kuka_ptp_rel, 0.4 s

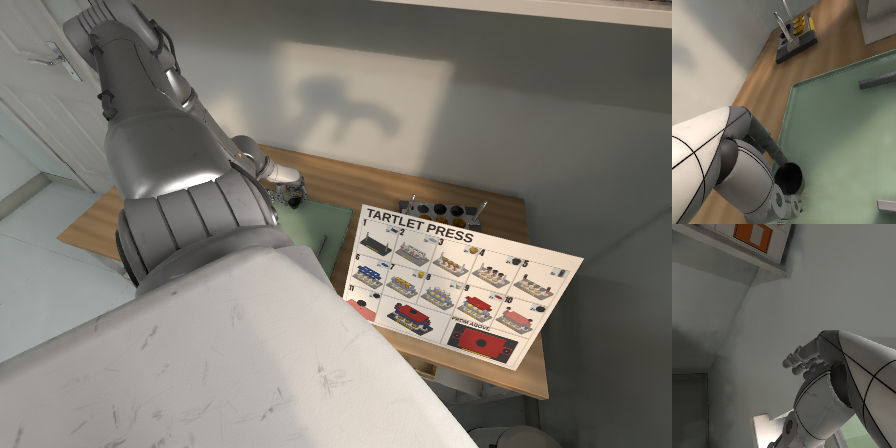R joints 85 70 -35 91 -102 101 -145, 611 -283 604, 0 0 -100, 100 0 0, 104, tips 9 -10 133, 25 112 135, 7 113 135, -11 113 131. L joints -8 100 -64 102 67 20 9, 301 654 28, 0 0 -100, -96 29 0, 22, tips 14 -24 134, 16 -78 136, 7 -47 80, -11 -43 71. Torso joints 818. Base. Head 58 53. Camera 94 65 709, 32 51 -80, 84 -54 0

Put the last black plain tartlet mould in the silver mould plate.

L: PTP_REL {A1 0.98, A2 1.75, A3 0.00, A4 1.42, A5 -2.20, A6 -0.46, A7 1.56}
L: GRIP(7.2)
L: SET_thumb({thumb_x -0.3, thumb_y -8.3, thumb_z -2.1})
L: SET_index({index_x 1.2, index_y 9.8, index_z -1.9})
L: SET_middle({middle_x 0.0, middle_y 0.0, middle_z -3.3})
L: SET_ring({ring_x 0.0, ring_y -0.2, ring_z -3.0})
